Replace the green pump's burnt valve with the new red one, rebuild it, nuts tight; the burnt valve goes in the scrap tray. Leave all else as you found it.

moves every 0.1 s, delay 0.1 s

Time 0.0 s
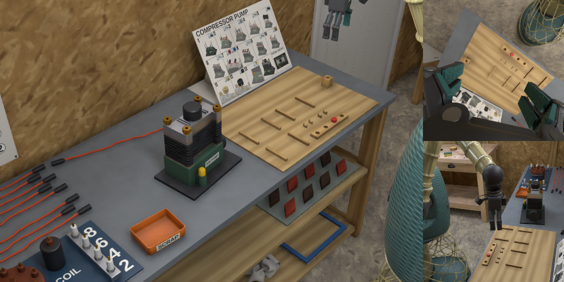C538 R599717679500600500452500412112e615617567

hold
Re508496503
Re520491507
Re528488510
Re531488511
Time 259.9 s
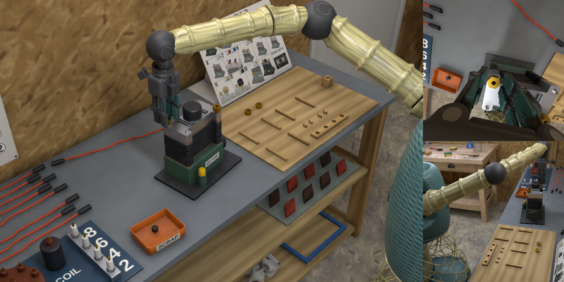C538 R460736584500600500567500575034e572682629

R501500500500497500500
hold
hold
hold
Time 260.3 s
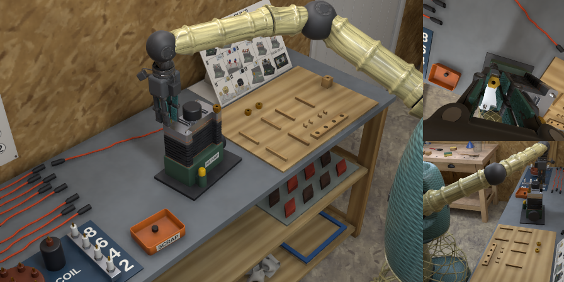C538 R460736584500600500563500578022e572682629

R499499500500511500500e499501499
R499499499500526500500
R500499499500538500500e503481489
R500499499501547500500
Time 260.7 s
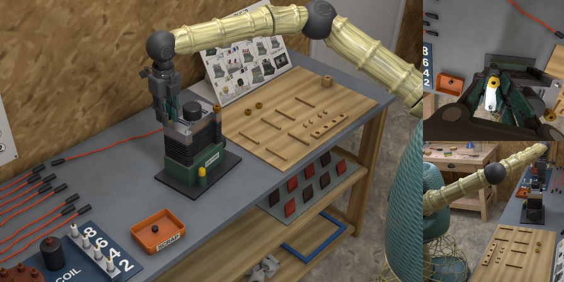C538 R460736584500600499581500559022e572682629

R500499499501551500500
R499499500501552500500
R499499500500552500500e502486489
R499499499500553500500
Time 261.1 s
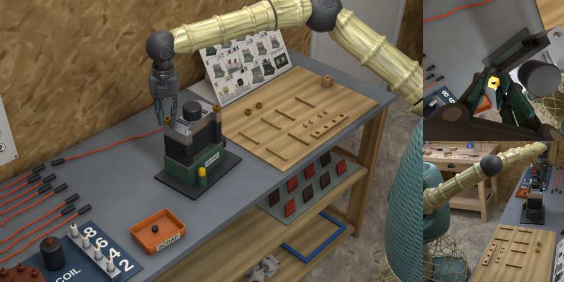C538 R460737584500600500599500486022e574673623

R499499500501554500500e502486488
R499499499501554500500
R499499499501554500500e503485486
R499499499501554501500
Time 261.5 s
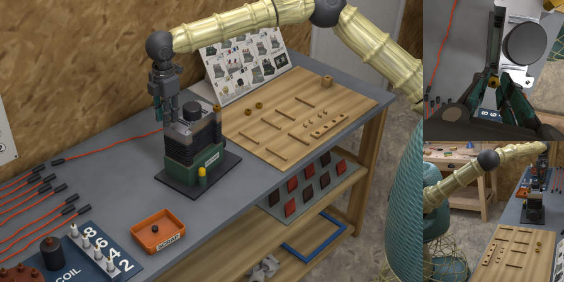C538 R460737584500600499557499418022e575667618

R499498499501555501500e503485484
R499498499501555500500
R499498499500554500500
R499498499501555501500e502485480
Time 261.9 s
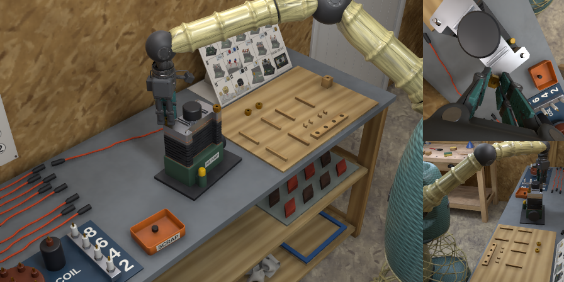C538 R460737584500600499478500403022e576661611

R499498499501556501500
R499498499501557500500
R499498499500557500500e501487475
R499498499501557500500
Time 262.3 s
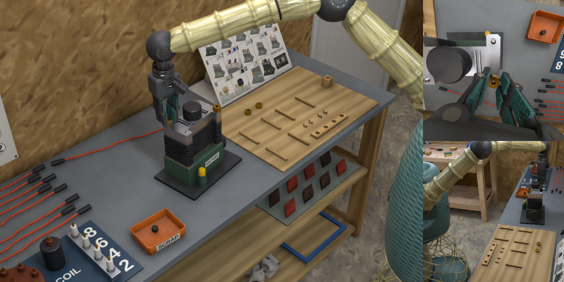C538 R460737584500600500412500453022e577654602

R499498499501557500500e500490475
R499498499501554501500e501493482
R499498499500549501500
R499498499500539501500
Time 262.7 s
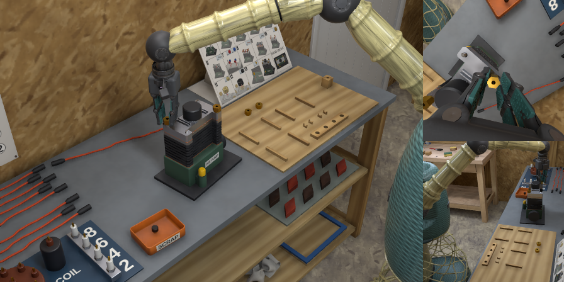C538 R460737584500600500405500531024e577650593

R499498499501529500500
R499498499500516500500
hold
hold
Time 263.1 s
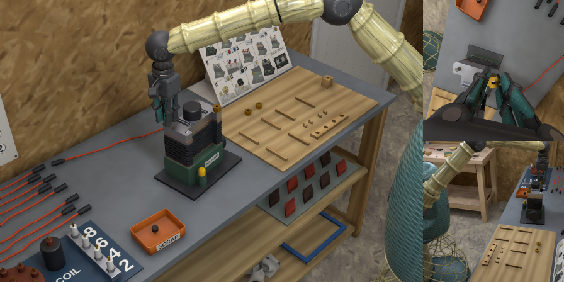C538 R460737584500600500421500562022e577649586

R499498499500500501512
hold
hold
hold
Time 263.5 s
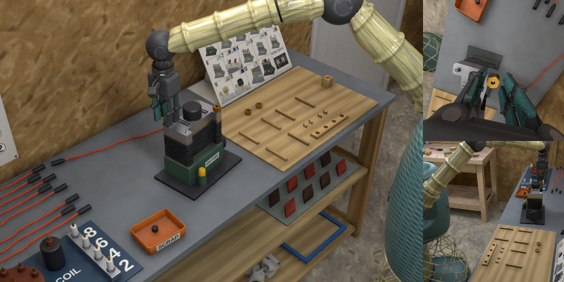C538 R460736584500600500422500562034e577649586

R501499500
R501489500e502497502
R501478500e504495502
R503476504500496500500e506494504
R508481509500492499500e509493509
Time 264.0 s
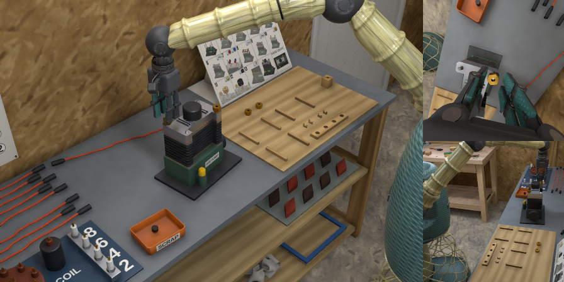C538 R460732584499600500422500562034e578647587

R516488521500483499500e515491521
R524494532500474500500e523488533
R532497541500466500500e530488543
R537497545500461500500e534490550
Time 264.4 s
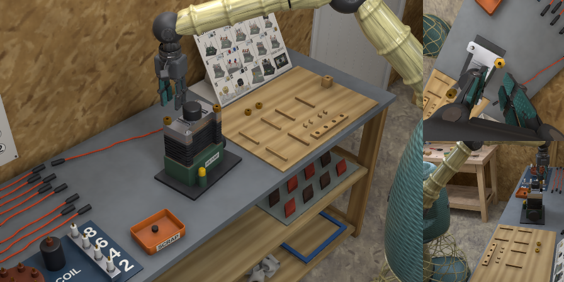C538 R467726593500600500408500540034e585643595

R538502547500459499500e535496554
R537508547500458499500e534502555
R535517545500457499500e532508554
R535524543500456499500e530513553
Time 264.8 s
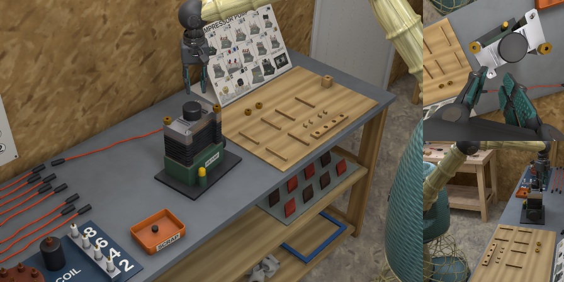C538 R483727613499600500402499479034e600641618

R533530540500457499500e528518551
R530536538500458499500e525523549
R528539536500459499500e523526546
R528540536500460500500e523528543
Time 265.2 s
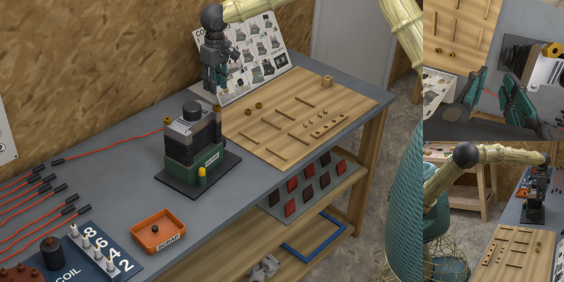C538 R497740631500600500435500424034e613648641

R529540535500460500500e524529541
R529541535500459499500e524531538
R528541535500459499500e524532536
R528541534500460500500e525533534
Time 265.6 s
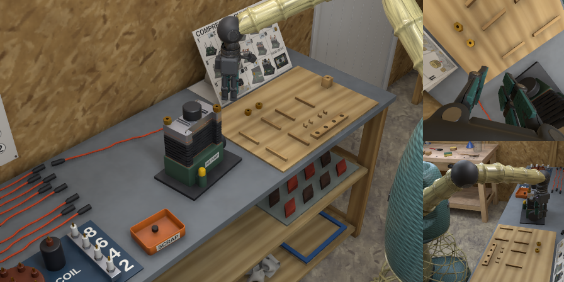C538 R510758647500600500492500400034e623661660

R527539534500461500500e525532530
R526537532500462500500e523531526
R521530525500470500500e519524520
R515520517500479500500e513517513
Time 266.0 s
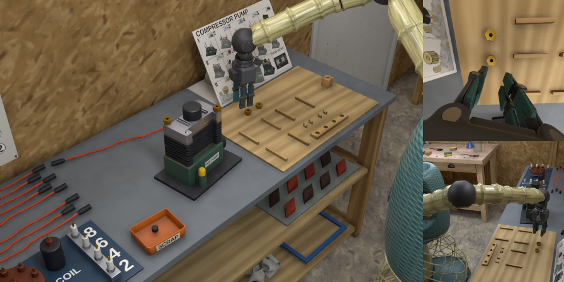C538 R522775663500600500550500413034e634676674

R508510508501489500500e506509506
hold
R500499500
R499499500500500500500
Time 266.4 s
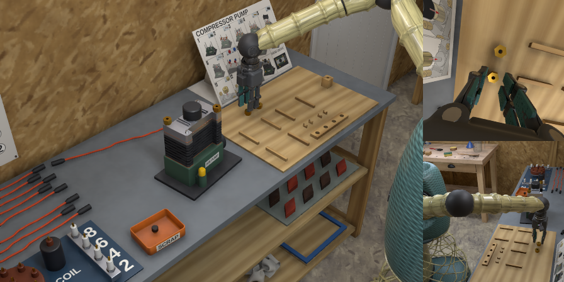C538 R526781667500600500566500425034e638681677

hold
R500500499
hold
R500505500
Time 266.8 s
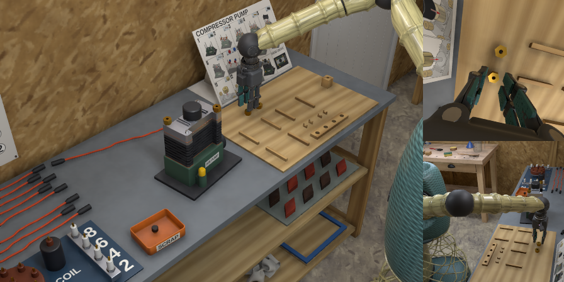C538 R526781668500600500566500425034e638681677

R500511500
R500514500
R500512499
R500507499
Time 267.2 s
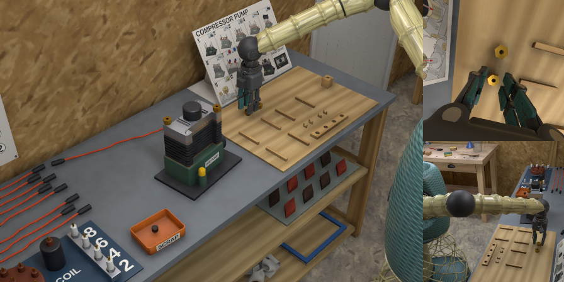C538 R526785668500600500566500425034e637682677

R500503500500500500466
R500501500
hold
hold
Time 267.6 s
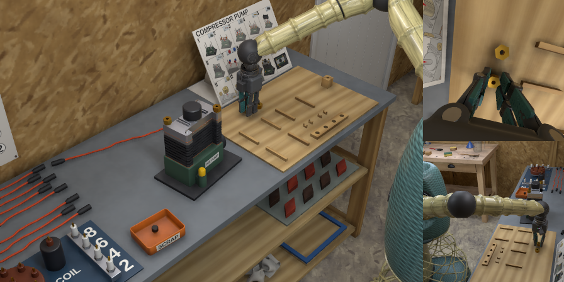C538 R526787668500600500566500425022e636682678

hold
hold
R500487499
R499475498500499500500e505492498
R495469490500494500500e502491497
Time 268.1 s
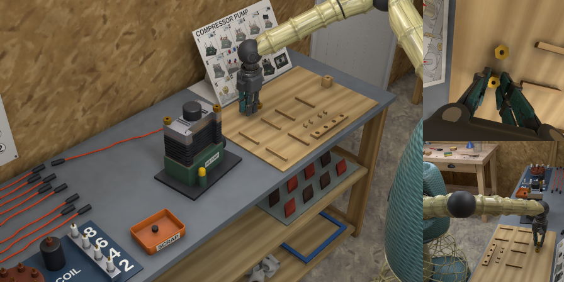C538 R526786668500600500566500425022e637682677

R491471482500486499500e496491494
R484468472500477499500e489490491
R479463463500470500500e485489489
R478460458500466500500e482487487
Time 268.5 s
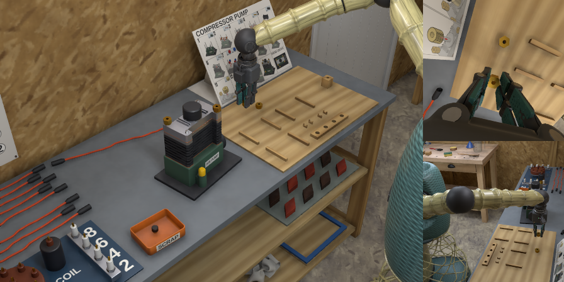C538 R522772660500600500580500440022e636678675

R478460458500466500500e480489487
R477460458500466500500e479490486
R477460458499466500500e478491485
R478460458499466500500e477491484
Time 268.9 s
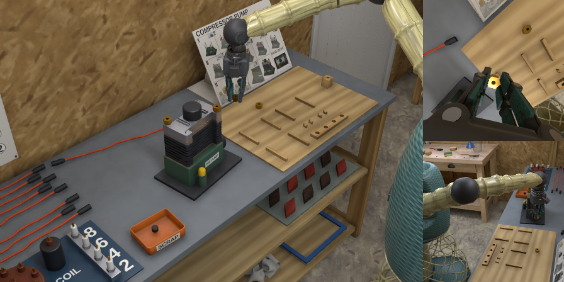C538 R512754642500600501599500488022e627672669

R478460458500465500500e476491483
R477461457500462500500e474493481
R476463456500460500500e472495480
R476466455500465500500e471495478
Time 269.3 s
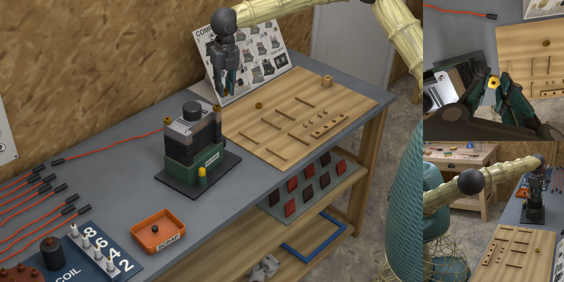C538 R502737623500600500591500542022e616668661

R475471454500470500500e469494475
R473480450499470500500e465498473
R472489447499468500500e463502471
R471497446500466500500e461507470
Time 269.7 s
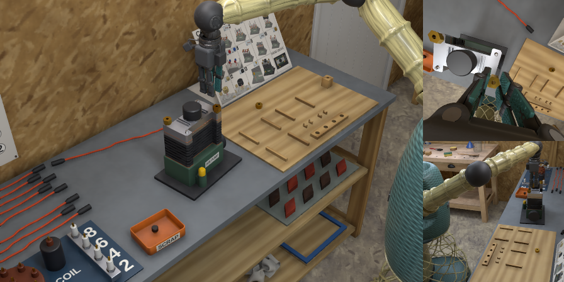C538 R491724603500600500559500581022e602666650

R471501446500465501500e461511470
R475503452500469501500e466511472
R480505461500475500500e472510476
R487509475499484500500
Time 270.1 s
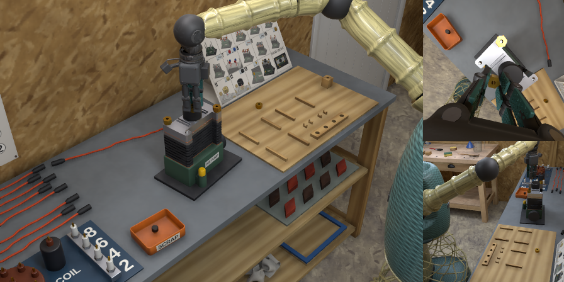C538 R479724580500600500512500599022e585670636

R493515486499491501500
R497518496
R499517500
R500510500
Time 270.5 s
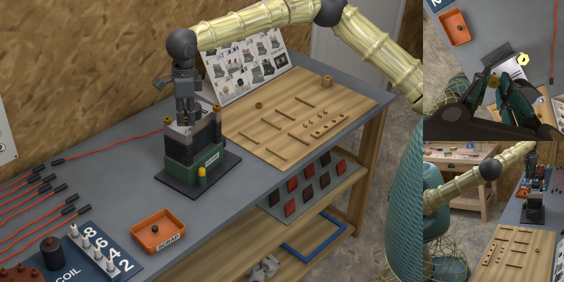C538 R475730572500600500495500600022e580674633

hold
hold
hold
R500504500
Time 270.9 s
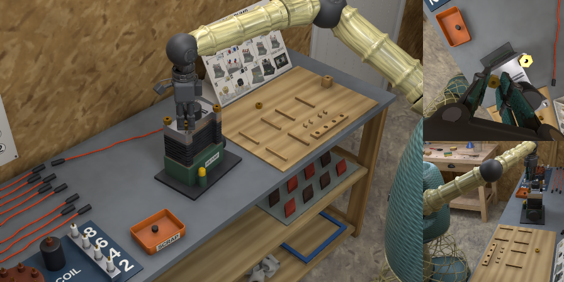C538 R475732572500600500495500600022e579675633

R501508501
R501509501
R500507500500502500500
R500504500501514500500e499499498
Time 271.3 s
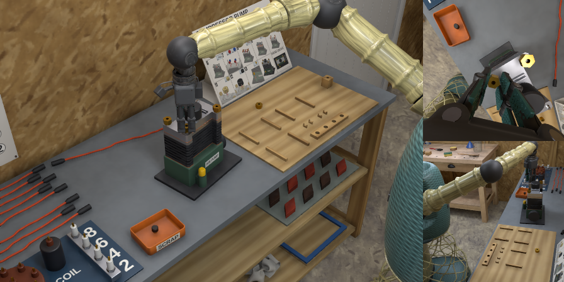C538 R475735572500600499495501600022e579675634

R500503500501529500500e501495496
R500503500500541500500
R500503500500549500500
R500503500501553500500e503483489
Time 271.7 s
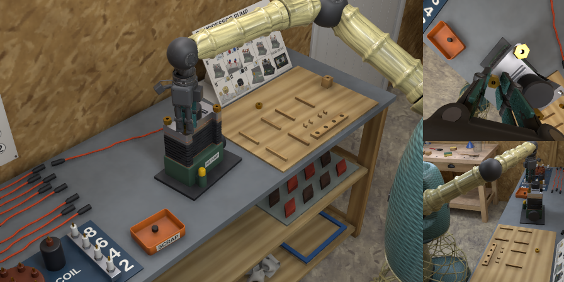C538 R475735572500600499533501594022e580673632

R500503500501555500500
R500503500500555500500e504482487
R500503500501555500500
R500502500501555499500e504482484
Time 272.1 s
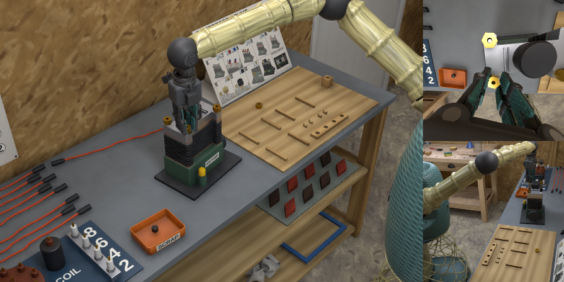C538 R475735572499600499591501540022e582665627

R500502500501555500500
R500502500501555500500
R500502500500556500500e503481479
R500502500501555500500
